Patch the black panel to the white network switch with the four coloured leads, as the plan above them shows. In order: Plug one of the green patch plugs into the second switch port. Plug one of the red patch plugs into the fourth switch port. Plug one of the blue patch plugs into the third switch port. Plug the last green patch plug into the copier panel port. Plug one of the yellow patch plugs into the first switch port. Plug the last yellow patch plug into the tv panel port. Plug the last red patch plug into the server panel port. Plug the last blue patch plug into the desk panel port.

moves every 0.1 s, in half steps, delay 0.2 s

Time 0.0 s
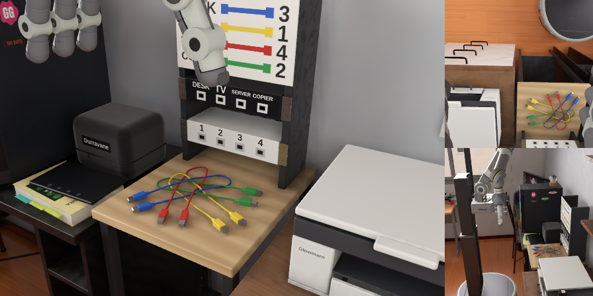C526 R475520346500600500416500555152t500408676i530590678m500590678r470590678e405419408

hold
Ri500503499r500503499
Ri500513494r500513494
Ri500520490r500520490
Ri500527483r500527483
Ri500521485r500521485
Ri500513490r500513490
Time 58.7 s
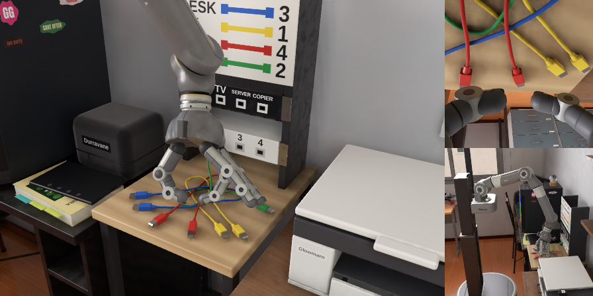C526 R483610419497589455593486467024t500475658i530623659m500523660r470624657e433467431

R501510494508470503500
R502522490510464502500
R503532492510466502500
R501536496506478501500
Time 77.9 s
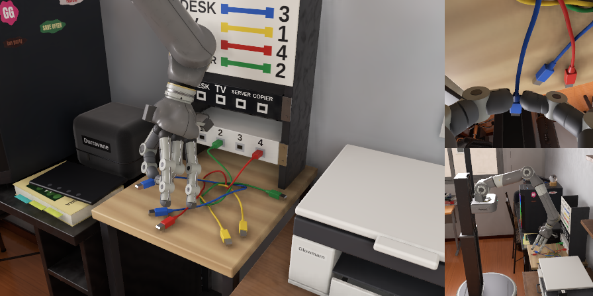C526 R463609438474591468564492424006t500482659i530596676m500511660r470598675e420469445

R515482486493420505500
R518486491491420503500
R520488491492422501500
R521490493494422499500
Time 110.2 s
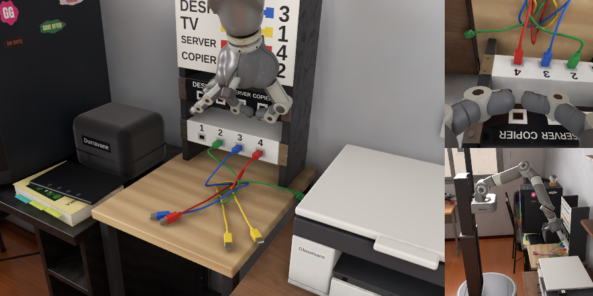C526 R514577449516591538411496546005t500484658i530623659m500512660r470625657e421461440

R503500509i500503497r500501499
R502498511
R502496511
R502496511
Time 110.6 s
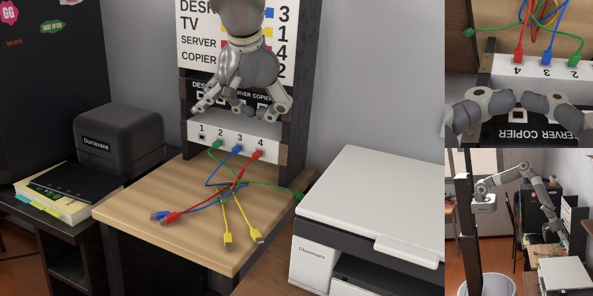C526 R515577451516591538411496546004t500485658i530622659m500512660r470624657e422461440

R502498511
R502500511
R504500511
R506498511
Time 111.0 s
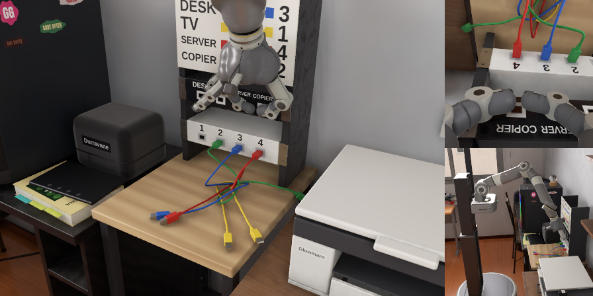C526 R515577453516591538411496546004t500485658i530622659m500512660r470625656e421462441

R505498507
Rr500499501
hold
hold
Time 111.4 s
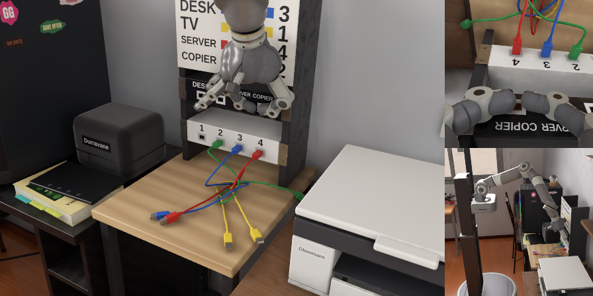C526 R516577455515591538411496545004t500485658i530622659m500512660r470625656e421462441

R495498491500504500500t500494500m500507500
R488496478498506502500t500491500m500510500
R475492455496506501500
R468490438495510503500t500495500
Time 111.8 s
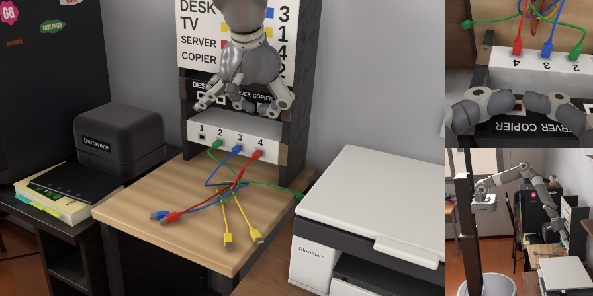C526 R515576453516591538411496546010t500482658i530622659m500516660r470625657e421462441

R472496428495522503500
R480506426493536505500
R492518428491552507500e485506516
R500526429491564507500e488518520
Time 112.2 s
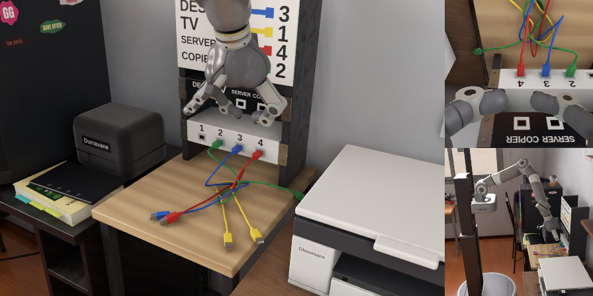C526 R510575439519593532418497557023t500476657i530622659m500522660r470625657e418456440

R505528432491568507500e495524519
R507528434492570509500e501530516
R511532445492568509500
R515536458490566510500
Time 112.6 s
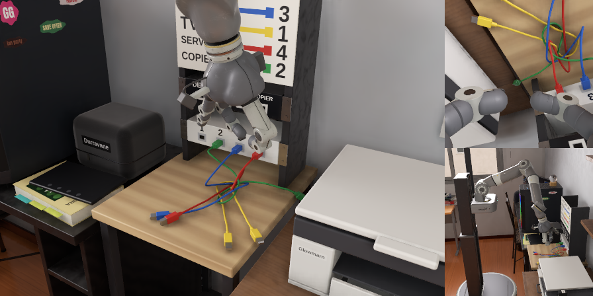C526 R510581423525596516455497589023t500476658i530622659m500522660r470625657e416459443

R518536475490564510500
R521534485490560510500
R522534492492556513500
R522536492494556513500
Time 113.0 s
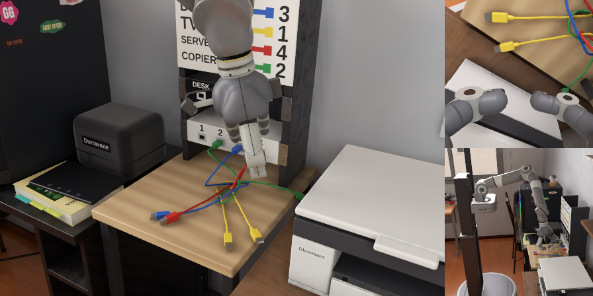C526 R513589415520598498503502600023t500476658i530622659m500522660r470625657e419469446

R524538492494558513500
R525542498496554511500
R525546506496544510500
R525550518497530508500
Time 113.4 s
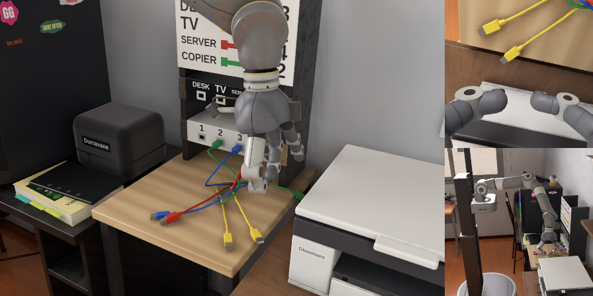C526 R518597413506599486544509589023t500476658i530622659m500522660r470625657e426483444

R525552531497516506500
R519548532497506504500
R512542522498500502500
R506534511
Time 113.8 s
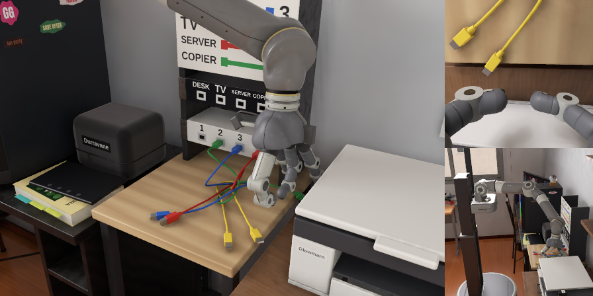C526 R523608418497598483560516578023t500476658i530622659m500522660r470625657e435497437

R501530504
R500522502
R500512500
R493506491500500500500
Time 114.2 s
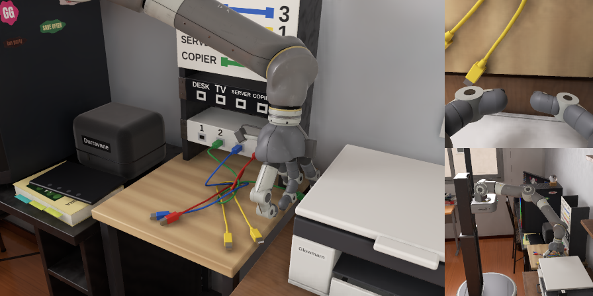C526 R524616420497598482560517578023t500476658i530622659m500522660r470625657e437505434

R485502479i500503498
R481500468
R478500462i500502498
R474498461i500501499
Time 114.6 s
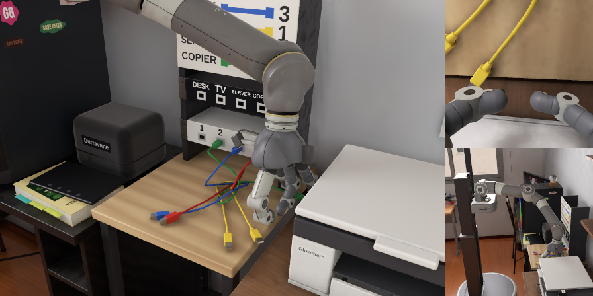C526 R522617417497598482560516578023t500476658i530624658m500522660r470625657e437505434

R472498461
R474500459
R476500461
R479500466
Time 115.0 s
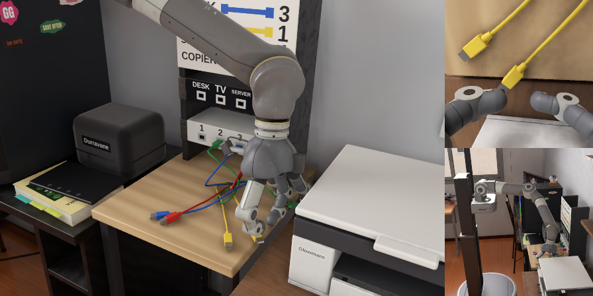C526 R517617408497598482560516578024t500475658i530625656m500522660r470625657e434501437

R482498473
R491492484500502500500
R499482496502502498500
R503468505505502497500
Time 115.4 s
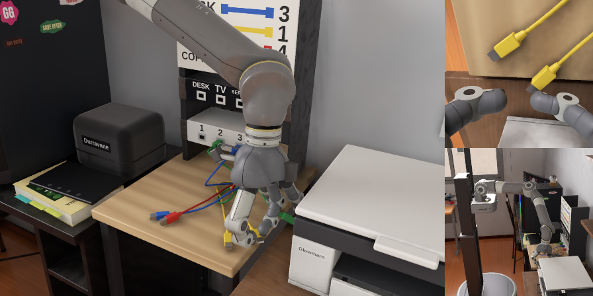C526 R513617401497598482560516578024t500475658i530625656m500522660r470625657e433498438

R506460511505502497500
R516466525507504495500
R526478539509506493500
R537494555512506492500
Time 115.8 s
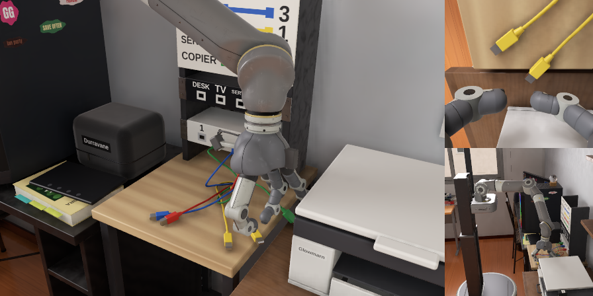C526 R514610403500599486562512578024t500475658i530625656m500522660r470625657e433493439

R545504569514506490500
R545510570514506490500
R544508566512504490500
R532506548509504493500
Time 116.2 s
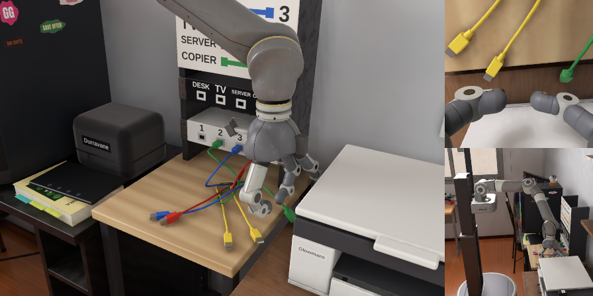C526 R523609416505600494566501575024t500475658i530625656m500522660r470625657e434492438

R519504530507502495500
R508502512
R501500504
hold
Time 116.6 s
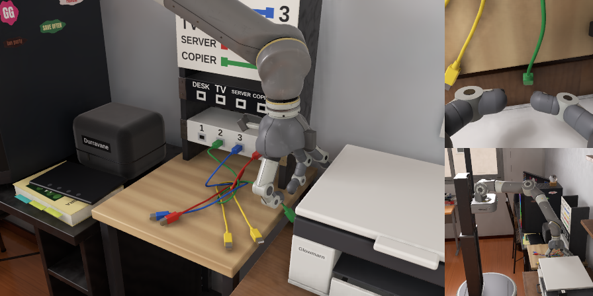C526 R529610425510600500567494574024t500475658i530625656m500522660r470625657e435495436

hold
R503508505506498501500
R506518511512494502500
R510528514516492503500
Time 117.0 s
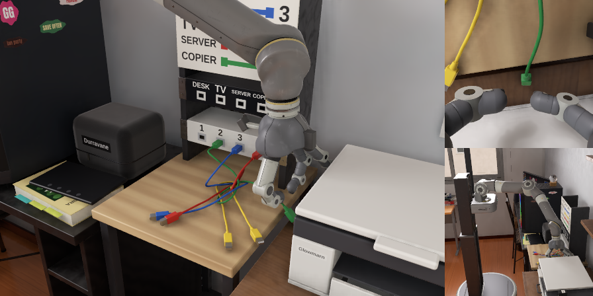C526 R529610426510600501567493574024t500475658i530625656m500522660r470625657e435495436

R510532514516492503500
R507530507
R502526502
R502520500502500498500
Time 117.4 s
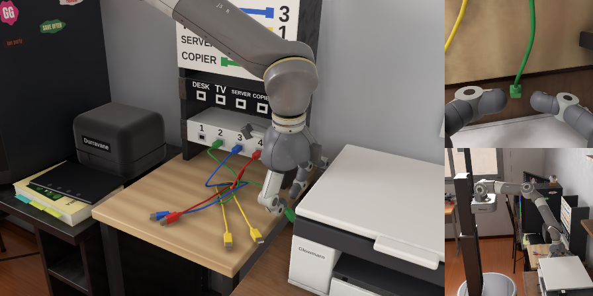C526 R531616429507599511563487576024t500475658i530625656m500522660r470625657e440498430

R502516500
hold
hold
Rt500504500m500496500
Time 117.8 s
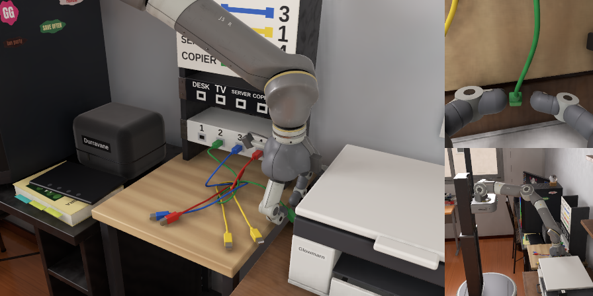C526 R531621429508599513563485576024t500475658i530625656m500522660r470625657e441501428

Rt500505500m500495500
R500500500m500495500
Rt500504500m500495500
Rt500503500m500495500
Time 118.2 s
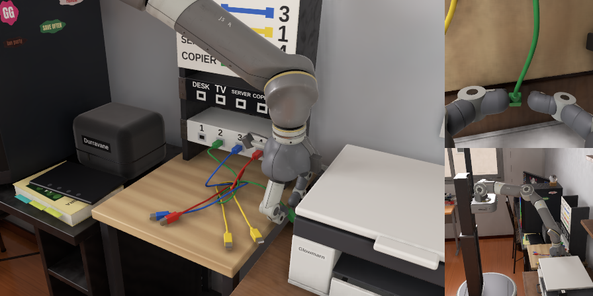C526 R531620429508599513563485576017t500479658i530625656m500519660r470625657e441502428

Rt500503500m500495500
Rt500504500m500495500
Rt500500499m500499499
Rt500502498i500496503m500495497r500497503
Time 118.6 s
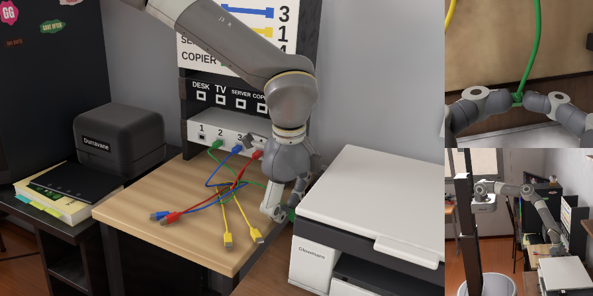C526 R531621429508599513563485576008t500482658i530625656m500514661r470625657e441502428

Rt500505496i500493506m500491494r500493506
Ri500493506m500491495r500493506
Ri500492506m500491496r500492506
Ri500492506r500492506
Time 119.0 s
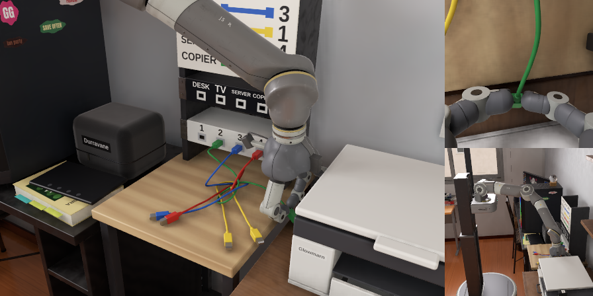C526 R531621429508599513563485576007t500482658i530620661m500513660r470620661e441502428

Rt500505497i500492506r500492506
Ri500492505r500492505
R498500498i500492505r500492505
R495500493502494498500i500492505m500491495r500493504
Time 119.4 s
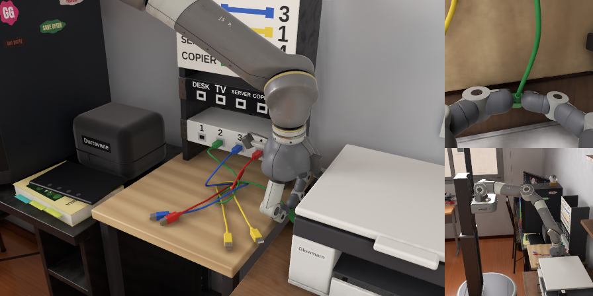C526 R531620429508599513563485576007t500482658i530611668m500512660r470611668e441502428

R492498488505488495500i500492505r500493504
R487498482507486493500t500506497i500493504m500490495r500494503
R487500480509486493500t500507496i500496502m500488493r500495502
R490504486507490495500t500508495m500487492r500496502
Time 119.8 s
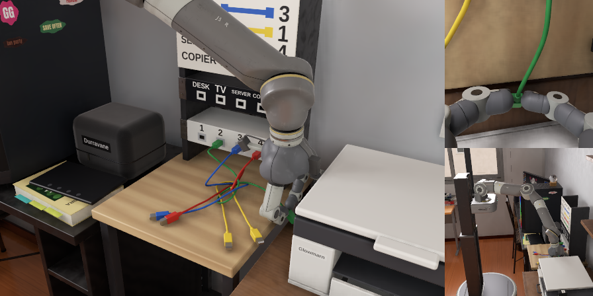C526 R530620427510598516558482579007t500482658i530601674m500512660r470602673e441500429

R495508495503494496500t500510495i500498500m500485491r500496502
R496508499500496498500t500509495i500498501m500486492r500496502
R498508500t500507496i500497501m500488493r500497501
Rt500506497i500497501m500490495
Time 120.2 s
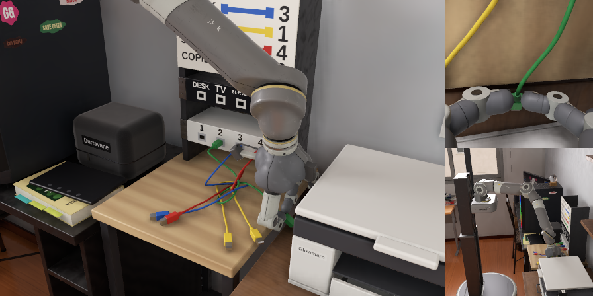C526 R528621425512597520552476582007t500482658i530597675m500512660r470596676e441496428

Rt500507496m500488494
Rt500506496m500490494
Rt500505497m500491495
hold
